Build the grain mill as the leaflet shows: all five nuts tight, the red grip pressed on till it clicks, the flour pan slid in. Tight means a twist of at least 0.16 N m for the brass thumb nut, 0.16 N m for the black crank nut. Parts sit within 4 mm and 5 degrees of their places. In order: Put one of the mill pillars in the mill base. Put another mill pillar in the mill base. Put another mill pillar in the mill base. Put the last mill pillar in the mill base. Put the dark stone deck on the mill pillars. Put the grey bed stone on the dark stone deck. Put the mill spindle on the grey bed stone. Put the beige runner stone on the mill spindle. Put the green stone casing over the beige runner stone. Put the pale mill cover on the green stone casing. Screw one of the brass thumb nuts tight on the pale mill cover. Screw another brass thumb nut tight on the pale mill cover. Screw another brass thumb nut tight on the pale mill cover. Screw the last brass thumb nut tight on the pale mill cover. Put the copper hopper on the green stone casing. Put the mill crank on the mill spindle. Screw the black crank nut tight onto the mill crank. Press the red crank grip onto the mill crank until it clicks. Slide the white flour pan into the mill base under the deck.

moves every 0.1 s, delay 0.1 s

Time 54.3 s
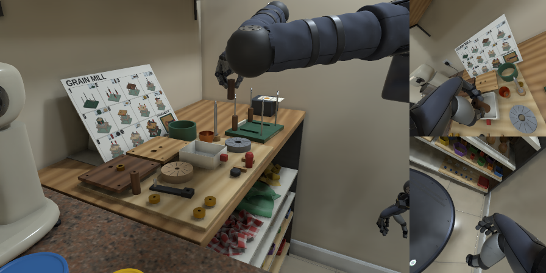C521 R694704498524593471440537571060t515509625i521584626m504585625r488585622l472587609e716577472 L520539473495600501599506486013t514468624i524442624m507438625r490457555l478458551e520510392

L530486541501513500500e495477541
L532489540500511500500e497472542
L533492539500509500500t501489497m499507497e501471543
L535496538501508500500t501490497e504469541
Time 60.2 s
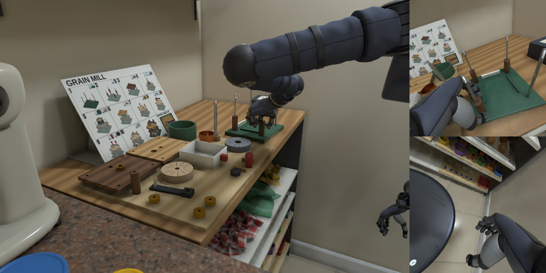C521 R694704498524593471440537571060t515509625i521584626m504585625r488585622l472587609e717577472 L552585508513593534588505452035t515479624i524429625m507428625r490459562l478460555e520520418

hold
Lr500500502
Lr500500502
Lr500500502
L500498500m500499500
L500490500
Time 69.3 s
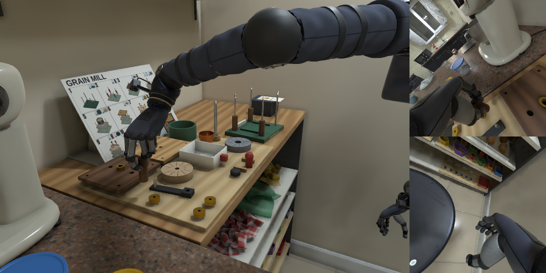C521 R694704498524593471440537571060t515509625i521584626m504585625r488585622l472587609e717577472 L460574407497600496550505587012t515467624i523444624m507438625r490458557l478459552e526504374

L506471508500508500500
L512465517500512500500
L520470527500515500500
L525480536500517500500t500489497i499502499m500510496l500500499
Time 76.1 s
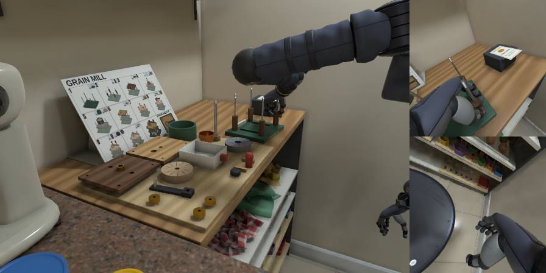C521 R694704498524593471440537571060t515509625i521584626m504585625r488585622l472587609e716577472 L572584536524594525566503425012t515468624i524443625m506439625r489457556l478458551e528524443

L501504500e501501501
hold
Lt500488496i499502499
Lt500486496i499503499m499510496
Lt500489497m500508497
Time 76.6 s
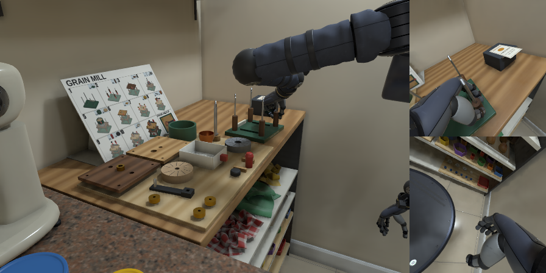C521 R694704498524593471440537571060t515509625i521584626m504585625r488585622l472587609e716577472 L572585536524594525566503425012t515468624i523443625m506439625r489457556l478458551e528524443

Lt500496499i500501500m500503499
Lt500501500i500499500m500499500
Lt500502500i500497500m500498500
Lt500504500i500496500m500497500
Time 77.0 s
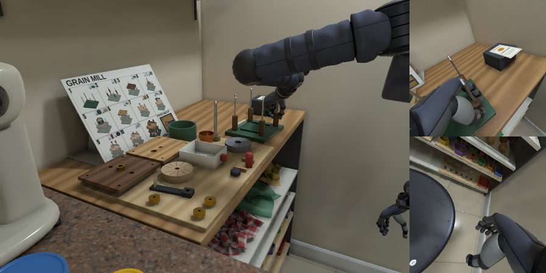C521 R694704498524593471440537571060t515509625i521584626m504585625r488585622l472587609e716577472 L572585537524594525566503425013t515469624i523443625m506438625r489457556l478458551e528524443

Lt500504500i500495500m500496500
Lt500509500i501487500m500490500r500500503l501501504
Lt500507500m500493500r500501504l500501503
Lr500502507l501502506
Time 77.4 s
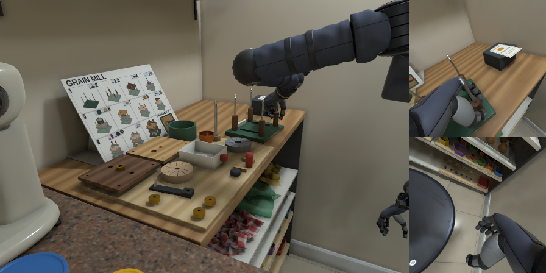C521 R694704498524593471440537571060t515509625i521584626m504585625r488585622l472587609e716577472 L572585536524594525566503425021t515473624i523439625m506434625r489457556l478458551e528524443

Lr500501504l500501503
Lr500499504
Lr500500502l501500502
Lr500500502l501500502
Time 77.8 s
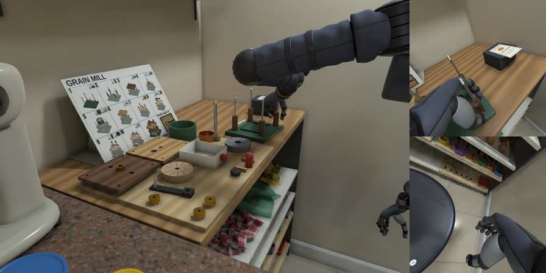C521 R694704498524593471440537571060t515509625i521584626m504585625r488585622l472587609e716577472 L572585536524594525566503425036t515479624i524428625m506428625r490459563l478460556e528524443

hold
Lr500500501l500500502
Lr500501501
L500498500
L500491500r500501501
L500480500
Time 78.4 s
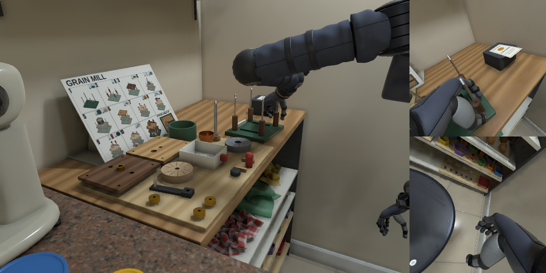C521 R694704498524593471440537571060t515509625i521584626m504585625r488585622l472587609e716577472 L572585536524594525566503425036t515479624i524428625m506428625r490459565l478461559e528524443

L500466500
L500454500e494474501
L500448500e494467502
L499447498t500504500i500496500m500496500
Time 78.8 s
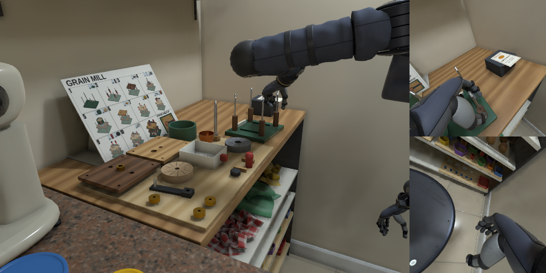C521 R694704498524593471440537571060t515509625i521584626m504585625r488585622l472587609e716577472 L572571536524594525566503425036t515479624i524428625m506428625r490460566l478461560e526517443

L492452491499499502500
L484460482498498504500t500505500i500495500m500495500
L474474471498498504500t500509500i499491500m500491500e488480470
L466488464498499503500t500504500i499496500m500496500e486487457
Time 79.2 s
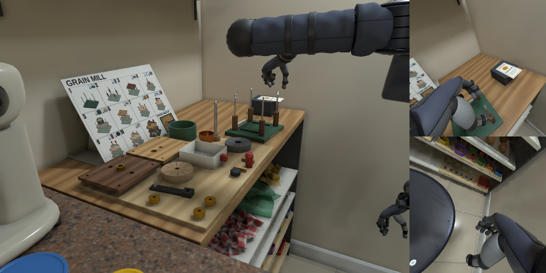C521 R694704498524593471440537571060t515509625i521584626m504585625r488585622l472587609e716577472 L568551533520595524567504426043t515483624i524424625m506424625r490460566l478461560e523505440

L463498461498499503500t500510500i500490500m500490500e487494450
L463503461t500503500i500497500m500497500e491499447
L463505462499500502500t500510500i500490500m500490500e494500445
L462506462498500503500t500502500i500498500m500498500e498500446
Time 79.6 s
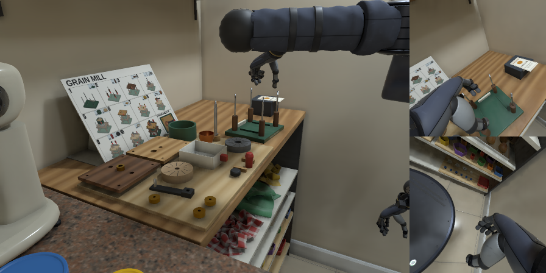C521 R694704498524593471440537571060t515509625i521584626m504585625r488585622l472587609e716576472 L553548516516596523568506427062t515491624i524415625m506415625r490460566l478461560e518501419

L462506463t500510500i500490500m500490500e502499446
L461506464499499502500t500503500i500498500m500498500
L460507464499498503500t500510500i500490500m500490500
L460508464498497503500t500503500i500497500m500497500
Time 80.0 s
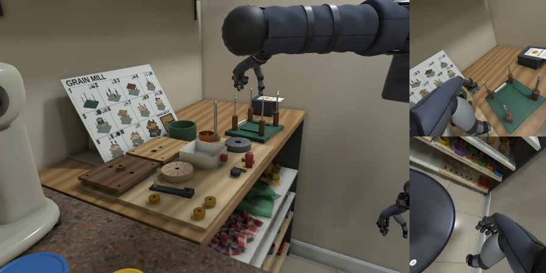C521 R694704498524593471440537571060t515509625i521584626m504585625r488585622l472587609e717577472 L538550502513597521568507427075t515498624i524408625m506408625r490460566l478461560e519501395

L460508465498497502500t501510499i500490500m500489500
L460508466499497502500
L459508467499497502500
L458509467498497502500
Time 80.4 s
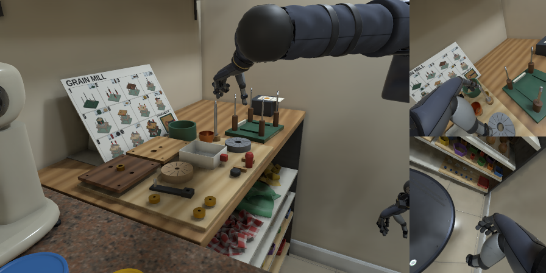C521 R694704498524593471440537571060t515509625i521584626m504585625r488585622l472587609e716577472 L518554484508598520571508430096t515508624i524397625m507398625r490460566l478461560e525502377

L458509467498496503500
L458508468499496503500
L459509468499496502500
L458509468499496502500
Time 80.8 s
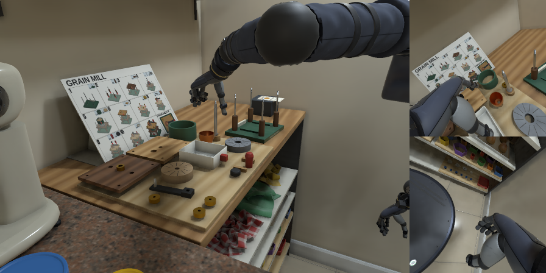C521 R694704498524593471440537571060t515509625i521584626m504585625r488585622l472587609e716577472 L500558470504598518574509434096t515510623i524397625m507396625r490460566l478461560e530502366

L458509468499496503500
L458509468498495503500
L458509468498495502500
L457509469499496502500
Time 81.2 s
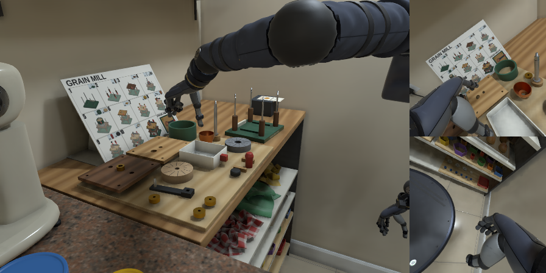C521 R694704498524593471440537571060t515509625i521584626m504585625r488585622l472587609e716577472 L484562457500599516577510437096t515510623i524397625m507396625r490460566l478461560e534502361

L457509469499496503500
L458511469498495503500
L458514470498494503500
L460519472497494503500
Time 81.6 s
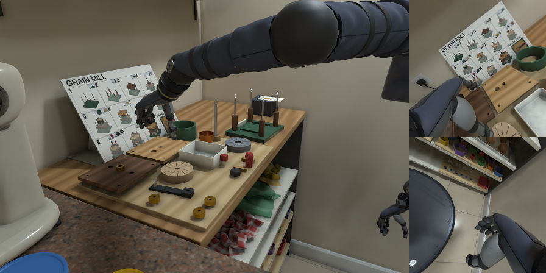C521 R694704498524593471440537571060t515509625i521584626m504585625r488585622l472587609e716577472 L463567442495599513581512443096t515510623i524397625m507396625r490460566l478461560e534502361

L466526476497494503500
L474530482497494504500e490504514
L485527490497495504500e491502512
L494520496
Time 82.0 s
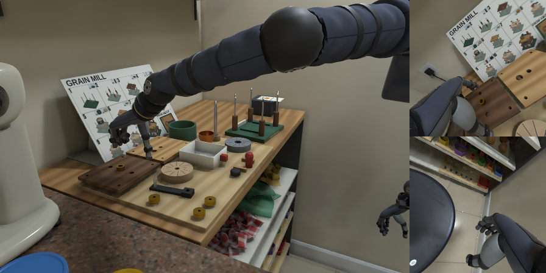C521 R694704498524593471440537571060t515509625i521584626m504585625r488585622l472587609e716576472 L449576432491599510585512449096t515510623i524397625m507396625r490460566l478461560e530504366

L499511499499499501500
hold
hold
hold
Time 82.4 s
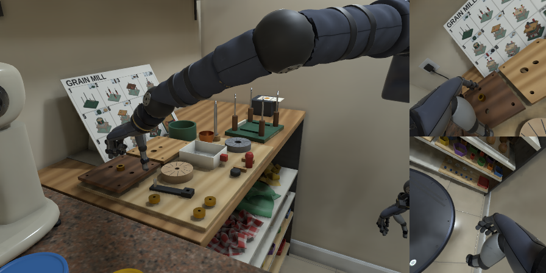C521 R694704498524593471440537571060t515509625i521584626m504585625r488585622l472587609e717577472 L446583430488599507587514452096t515510623i524397625m506396625r490460566l478461560e529505369

L500507501
L501515501500499500500
L501518501
L500515500
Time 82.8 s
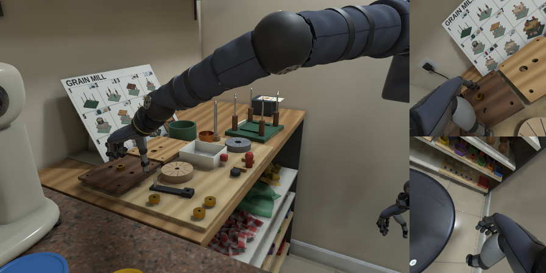C521 R694704498524593471440537571060t515509625i521584626m504585625r488585622l472587609e716577472 L446586430488599507587514452096t515510623i524397625m506396625r490460566l478461560e528506370

L500509500
hold
hold
hold
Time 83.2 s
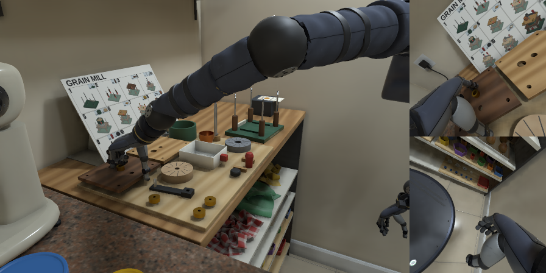C521 R694704498524593471440537571060t515509625i521584626m504585625r488585622l472587609e716577472 L446590430488599507587514453096t515510623i524397625m506396625r490460566l478461560e527507372

hold
Lt500492501i500503500m500504500
Lt500486501i500511500m500512500
Lt499492501m500512500
Lt499495500m500510500
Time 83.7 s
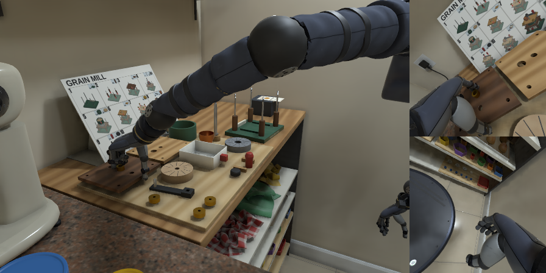C521 R694704498524593471440537571060t515509625i521584626m504585625r488585622l472587609e716577472 L446590430488599507587514453082t516501624i524405627m506403625r490460566l478461560e527507372

Lt500492501i500496500m500503500
Lt501476500i499503502m500508500r500500498l501500498
Lt502462497i499512502m500516499r500500497
Lt502460495i499517501m500521498l501500497
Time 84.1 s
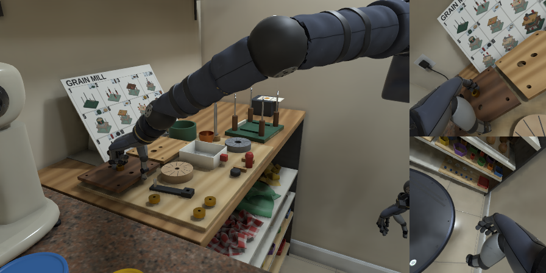C521 R694704498524593471440537571060t515509625i521584626m504585625r488585622l472587609e716577472 L446590430488599506587514453079t516498625i524404626m506404625r490460565l479461559e527507372

Li499517501m500523498r500500497
Lt501462494m501525497r500500497l501500498
L500499500i497512500l501500498
L500496500m501526497r500500497l500500498
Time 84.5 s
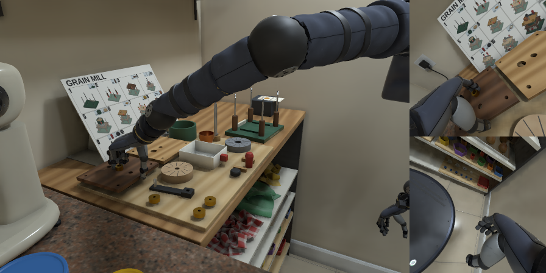C521 R694704498524593471440537571060t515509625i521584626m504585625r488585622l472587609e716577472 L446590430488599507587514453075t516495625i525409627m505403625r490460561l479461556e527507371

L500492500
L500486500t501465495i497509500m502524497r500499497l500500498
L500482500t500468496i497507500m503521498l500499498
L500482500t500470497i497506501m503520499r500499498
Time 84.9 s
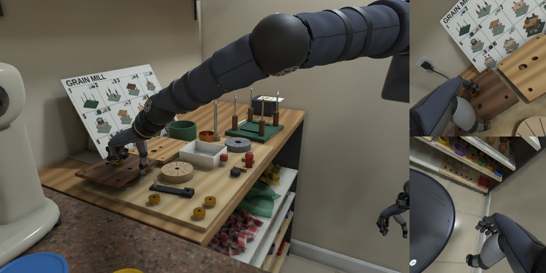C521 R694704498524593471440537571060t515509625i521584626m504585625r488585622l472587609e716577472 L446586430488599506587513453073t516495625i525411627m504402625r490460559l479460553e528506370

L500485501t499472497i497505500r500499498l500499498
L500492500t499473497m503522498
L500497500t499471497i497507501m503524498r500499499l500499499
Li497507501r500498499
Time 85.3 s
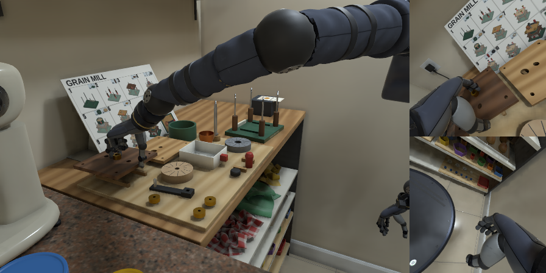C521 R694704498524593471440537571060t515509625i521584626m504585625r488585622l472587609e716577472 L446582430488599506587513453074t516495625i525410626m504402625r490459556l478459551e529505368

hold
L501497500t501467496i496509500m503526497
L501490501t501464495i496510500m503527497
L503481503501501501500i496510500
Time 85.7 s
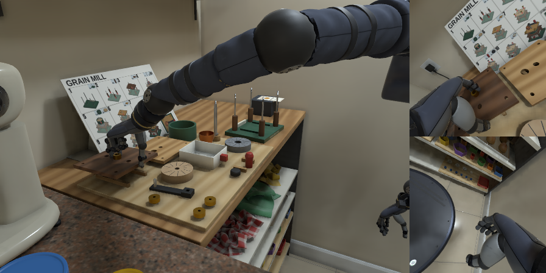C521 R694704498524593471440537571060t515509625i521584626m504585625r488585622l472587609e716577472 L446581430488599506587513453074t515495625i525411627m505402625r490457556l478458551e529505368

L509471509
L516465516500502500500t502463494
L523465525
L528470530500502500500
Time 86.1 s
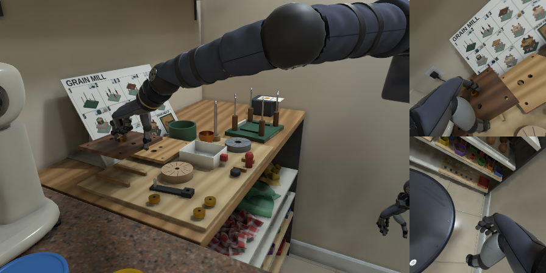C521 R694704498524593472440537571060t515509625i521584626m504585625r488585622l472587609e716577472 L450570434488599507586514451074t515495625i525411627m505402625r490457556l478458551e531503365

L531476535t502465495
L533481536500502500500t502466496i496509500m503526497
L535485536501502500500t502468496i496508500m503525497
L536486536501502500500t501468496
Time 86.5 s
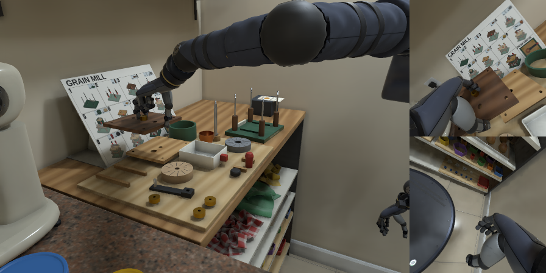C521 R694704498524593471440537571060t515509625i521584626m504585625r488585622l472587609e716577472 L465559450488599508585514449074t515495625i525411627m505402625r490457556l478458551e531502364

L537487535t501469496
L537487535500502499500i495507500
L538489534t501470497e490496518
Re500500501 L538490534500502500500t501471497m504522498e489495520
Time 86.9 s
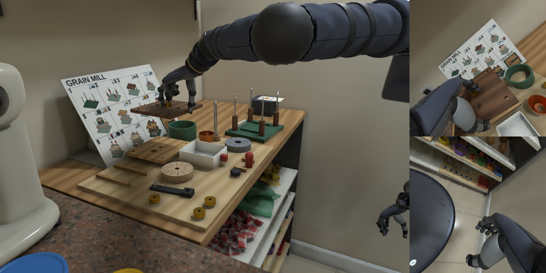C521 R694704498524593471440537571060t515509625i521584626m504585625r488585622l472587609e716577472 L481553465489599509583514447074t515495625i524410627m505402625r490457556l478458551e528502369

L539490533i496506500m504521498
L541491532500501500500t501472497m504523498
L541491532501501500500
L541492532m504522498
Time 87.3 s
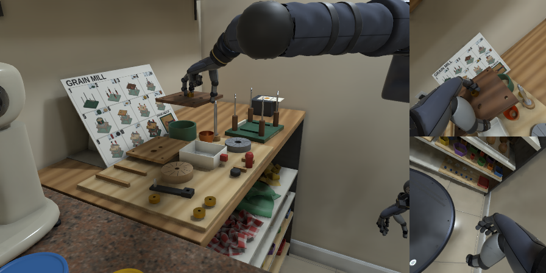C521 R694704498524593471440537571060t515509625i521584626m504585625r488585622l472587609e717577472 L498550480488599509583515446074t515495625i524410627m505402625r490457556l478458551e524501379

L540492532500502500500e491496536
L541492532e491493540
L541493531500501499500t501473498i495506501m504521499
L542493531500501499500
